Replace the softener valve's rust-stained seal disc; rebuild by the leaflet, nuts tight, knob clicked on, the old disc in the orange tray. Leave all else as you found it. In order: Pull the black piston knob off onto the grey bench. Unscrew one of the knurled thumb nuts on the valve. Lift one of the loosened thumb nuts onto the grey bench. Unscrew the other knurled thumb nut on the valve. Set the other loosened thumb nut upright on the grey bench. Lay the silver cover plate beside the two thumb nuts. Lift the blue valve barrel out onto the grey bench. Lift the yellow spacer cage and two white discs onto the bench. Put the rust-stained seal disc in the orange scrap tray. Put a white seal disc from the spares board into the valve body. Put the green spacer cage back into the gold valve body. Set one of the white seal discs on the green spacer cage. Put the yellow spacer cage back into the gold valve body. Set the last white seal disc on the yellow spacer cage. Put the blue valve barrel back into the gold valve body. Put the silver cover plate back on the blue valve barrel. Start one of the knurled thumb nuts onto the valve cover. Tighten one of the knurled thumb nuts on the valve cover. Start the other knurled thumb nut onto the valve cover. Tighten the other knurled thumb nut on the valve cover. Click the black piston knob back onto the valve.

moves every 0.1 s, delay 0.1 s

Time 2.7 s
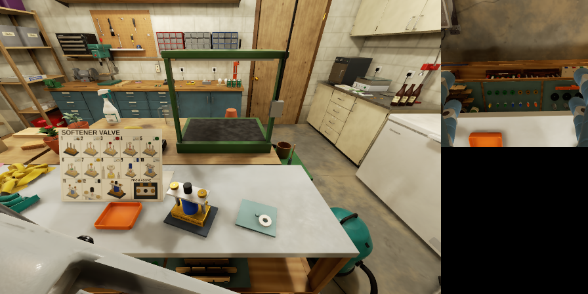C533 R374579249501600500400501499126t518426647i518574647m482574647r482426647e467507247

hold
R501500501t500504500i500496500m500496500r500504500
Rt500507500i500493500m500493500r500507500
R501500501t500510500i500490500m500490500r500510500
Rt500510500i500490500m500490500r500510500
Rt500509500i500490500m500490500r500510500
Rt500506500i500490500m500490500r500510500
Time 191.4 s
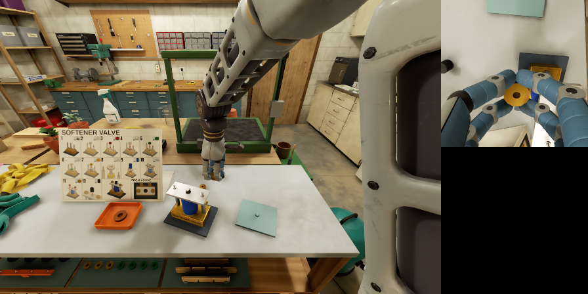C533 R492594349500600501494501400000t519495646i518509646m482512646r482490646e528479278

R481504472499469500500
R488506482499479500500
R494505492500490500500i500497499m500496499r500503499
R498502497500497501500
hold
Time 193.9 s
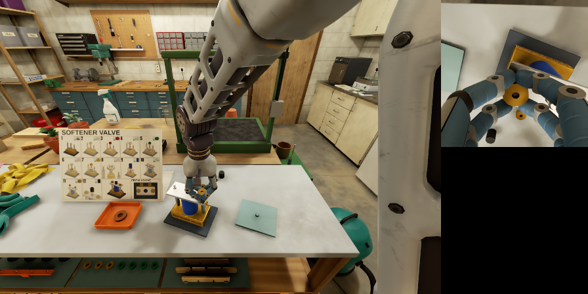C533 R485600338500600500401500516000t519495646i518508645m482512646r482490646e526479277

R499500501499561501500
R499501501500561500500
R500500501500561500500
R500500501500561500500
R500500501500561500500
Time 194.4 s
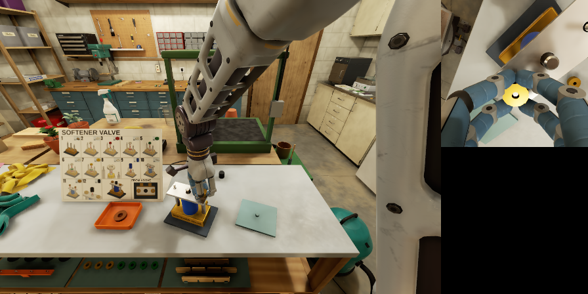C533 R485600338500600500470500595000t519495646i518508645m482512646r482490646e525479277

R501500501500560500500
R501500501500560501500
R501501501500561501500
R501500500500561500500
R501500500500561500500
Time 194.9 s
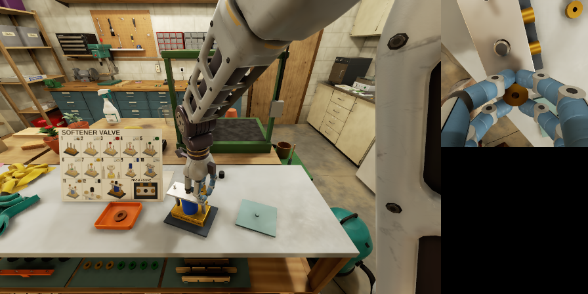C533 R484600339500600500571500570000t519494646i518508645m482511646r482490646e525479277

R501501500500561500500
R501501500499561500500
R501500499499561500500
R501500499500561500500
R501500499500557500500
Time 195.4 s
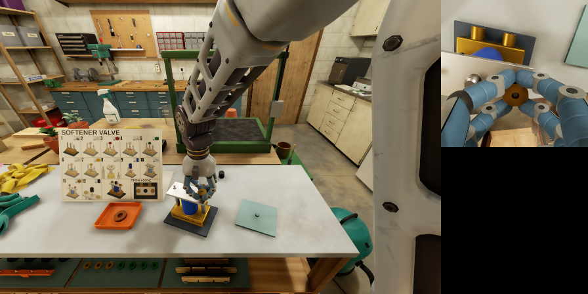C533 R484600339500600500595500468000t519494646i518508645m482511646r482490646e525479277

R501500499500536500500
R501500499500514500500
hold
hold
R500501499
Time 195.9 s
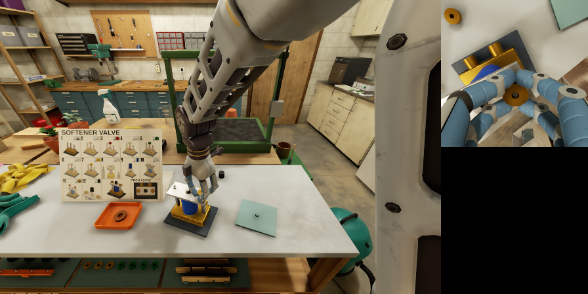C533 R485600339500600500572500431000t519494646i518508645m482511646r482489646e525479277

R500501499499497500500t499500499i500500499m500498499r500502499
R500500498499495500500t499493500i500505501m500502500r500497500
R500500499500492500500t499489501i500508502m500505501r500494501
R500500499500483500500t500489501i500509502m500506501r500494501
R500501499500473500500i500508502
R500500500500460500500t500498500i500503500
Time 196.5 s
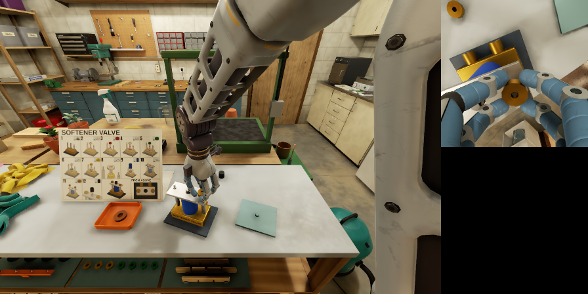C533 R485600339500600500584500445017t518483647i518516647m482516646r482484647e525479277

R500500500501448500500
R500500500501442500500
R500500500500441499500
R500500500500441499500
R500500500500441500500
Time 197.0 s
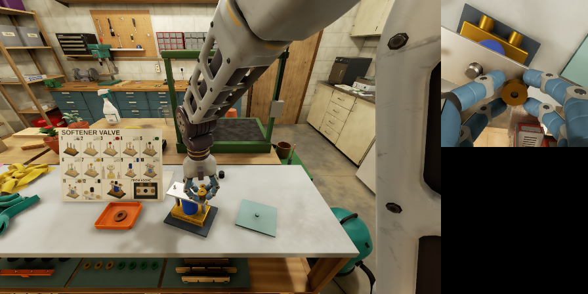C533 R485600339500600500593500537019t518482647i518518647m482517647r482483647e525479277

R500500500500442500500
R500500500500442500500
R500500500500441500500
R500500500500441500500
R500500500501441500500
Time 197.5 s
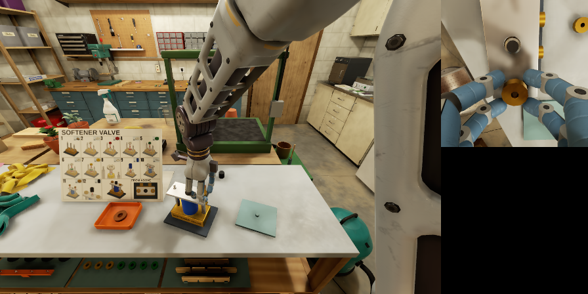C533 R485600339500600500513500599019t518482647i518518647m482517647r482483647e525479277

R500500500501441500500
R500500500500441499500
R500500500500441499500
R500500500500441500500
R500500500500441500500
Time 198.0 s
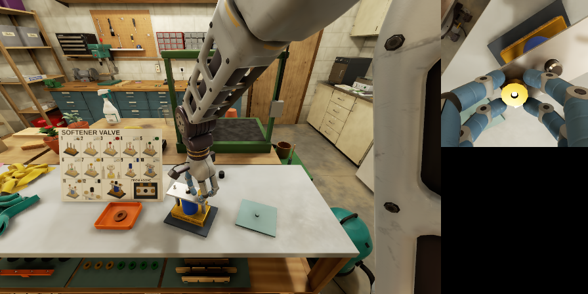C533 R485600339500600500419500559019t518482647i518518647m482517647r482483647e525479277

R500500500500441500500
R500500500501441500500
R500500500501441500500
R500500500500441499500
R500500500500441499500
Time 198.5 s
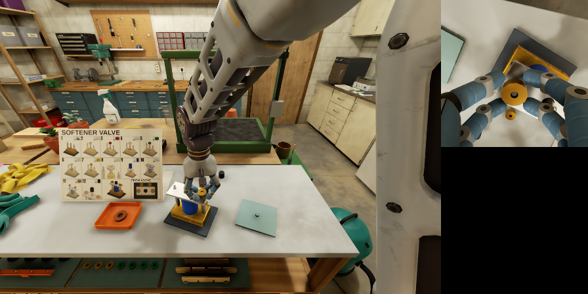C533 R485600339500600500410500457019t518482647i518518647m482517647r482483647e525479277

R500500500500441499500
R500500500501442500500
R500500500501442500500
R500500500500441500500
R500500500500445499500
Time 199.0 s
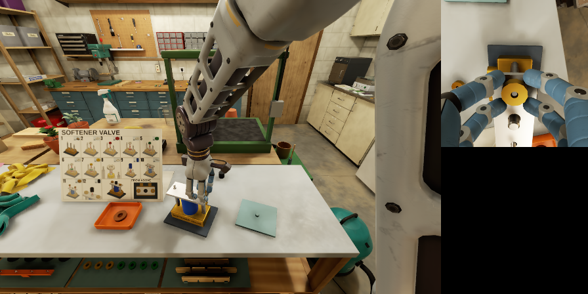C533 R485600339500600500493500400019t518482647i518518647m482517647r482483647e525479277

R500500500500465500500
R500500500500486500500
hold
hold
R500500500500501500500t500502500i500498500m500498500r500502500
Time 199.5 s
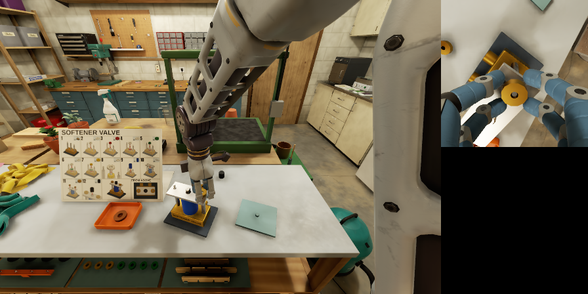C533 R485600339500600500535500406019t518482647i518518647m482517647r482483647e525479277

R500500500500503500500t500506500i500495500m500495500r500505500
R500500500500507500500r500505500
R500500500500512500500t500505500i500495500m500495500r500505500
R500500500500522500500t500502499i500498499m500498499r500503499
R500500500500533500500t500506498i500492497m500492497r500508497
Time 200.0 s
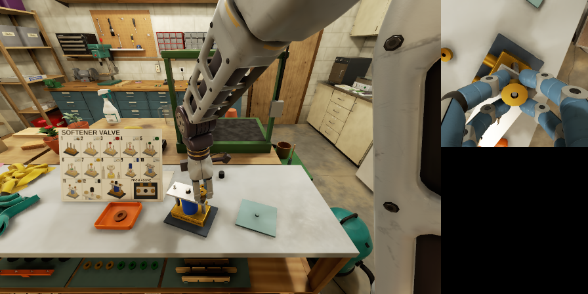C533 R485600339500600500517500401007t518489647i518512646m482512647r482488647e525479277

R500500500500545500500t500510496i500487494m500486494r500514494
R500500500500553500500t500512495i500484493m500484493r500516493
R500499500500557501500m500486494
R500499500500558501500t500508497i500489496m500489495r500511495
R500499500500558500500t499506498i500492498m500491497r500508497
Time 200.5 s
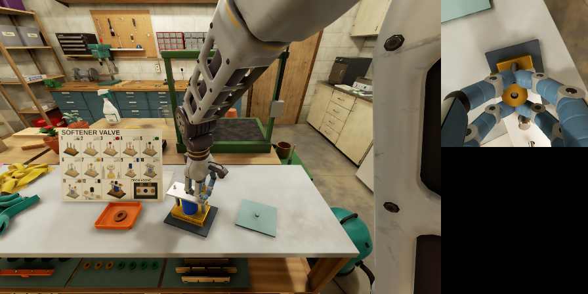C533 R485601339500600500431500428000t519493645i518507644m482507645r482494645e525479277

R500499500499558500500t499504498i500494498m500493497r500506498
R500499500499558501500t499503499i500496499m500496499r500503499
R500500500500558501500t499502499i500498499m500498499r500502499
R500500500500558500500t500501500i501500500m500499500r500501500
R500500500500558500500i500501500m500500499r500499500
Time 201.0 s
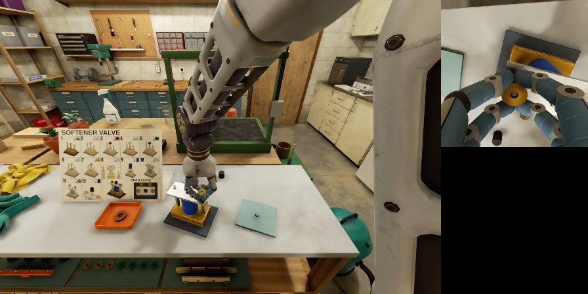C533 R485601339500600500403500524000t519492646i518508645m482508646r482493645e525479277

R500500500500558500500t500500499i500501500
R500500500500558501500i500501500m500501500r500499500
R500500500500558501500t499500500
R500499500499558500500t499502500i501500500m500499500r500501500
R500500500499558500500t499505498i500495498m500494498r500505498
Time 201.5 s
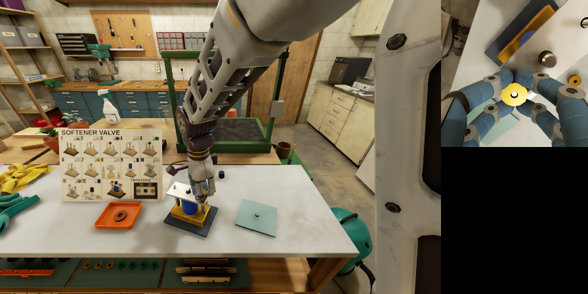C533 R485600339500600500472500596001t519492646i518509645m482509646r482492646e525479277

R500500500500558500500
R500500500500558501500t500502499i500498499m500497499r500502499
R500500500500557501500t500501500i500499500m500499500r500501500
R500499500500557500500t499500500i501500500r501500500
R500500500500558500500i501501501m501500500r501499501
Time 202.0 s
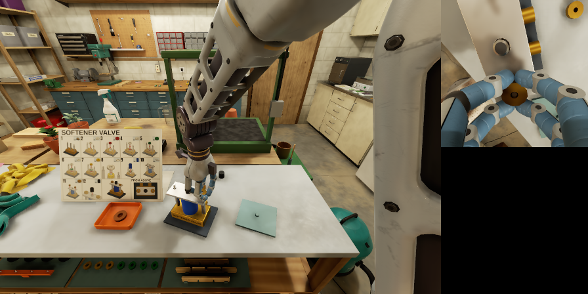C533 R485600339500600500569500572000t519492646i518508646m482508646r482492646e525479277

R500500500500558500500
R500500500500558500500m500501500
R500500500500558500500t500500499i500501500r500499500
R500500500500558501500
R500500500500558501500t499500500i500502500r500498500
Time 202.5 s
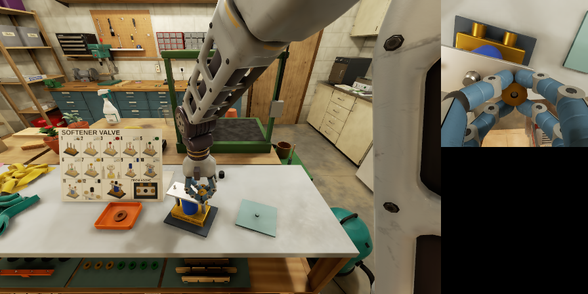C533 R485601339500600500597500476002t519491646i518509646m482509646r482492646e525479277

R500500500500554500500t500502500i501499500m501498500r501500500
R500500500500535500500t500505498i500494497m500493497r500506497
Rt500506498i500492497m500492497r500508497
Rt500504499i500494498m500494498r500506498
Rt500502499i500496499m500496499r500504499
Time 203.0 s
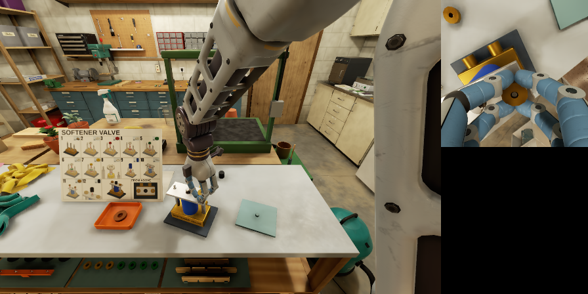C533 R485601339500600500573500431000t519493646i518508646m482508646r482493646e525479277

Rt500501499i500497499m500497499r500503499
R500500500500496500500t500499499i500500499m500500499r500500499
R500500500500491500500t499494500i500505500m500505500r500495500
R500500500500479500500t499491501i500508501m500509501r500491501
R500500500500467500500t500491501i500508501m500509501r500491501
R500500500500455500500t500495501i500507501m500507501
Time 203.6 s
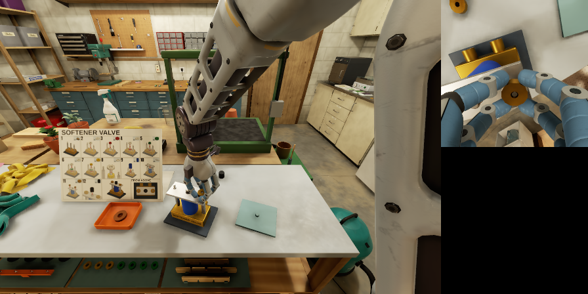C533 R485601339500600500589500455015t518484646i518515646m482515646r482485646e525479277

R500500500500447499500t500499500i500503500m500503500
R500500500500443499500m500501500r500499500
R500500500500442500500
R500500500500442500500m500499500r500501500
R500500500500442500500
